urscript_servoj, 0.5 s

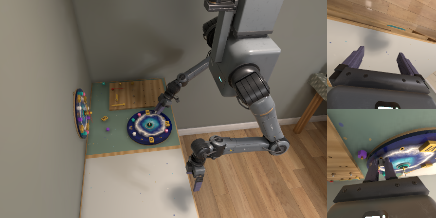R joints -30 29 -12 107 -12 -34 24, 337 -257 43, 55 17 -82, -31 95 -1, 21. L joints -37 10 6 135 11 -93 -6, 246 348 171, 9 18 -98, -7 98 18, 94. Torso joints 775. Base. Camera 499 887 1233, -12 -69 -71, -99 15 3
servoj([-0.5283, 0.5125, -0.2051, 1.8753, -0.2097, -0.5971, 0.4124]) # right
rq_move(197) # right
servoj([-0.6393, 0.1728, 0.1002, 2.3484, 0.1970, -1.6299, -0.0985]) # left
rq_move(0) # left
set_torso([0.775])
set_base([0.000, 0.000, 0.0000])

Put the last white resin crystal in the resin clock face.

servoj([-0.5212, 0.5070, -0.2117, 1.8595, -0.2034, -0.5891, 0.4044]) # right
rq_move(254) # right
servoj([-0.6388, 0.1725, 0.1012, 2.3483, 0.1971, -1.6302, -0.0995]) # left
